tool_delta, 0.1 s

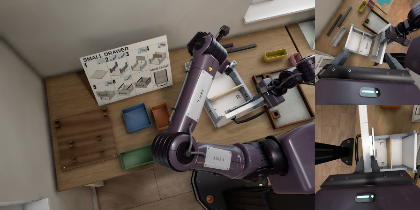R 425 1001 355, -31 94 -15, -43 0 90, 19. L 245 823 441, 53 84 12, 58 -26 -77, 110. Base. Camera 1261, 1 94 33, 100 -1 0

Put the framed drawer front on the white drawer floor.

R498500503500500500481 L500500500500500500500 B500500500
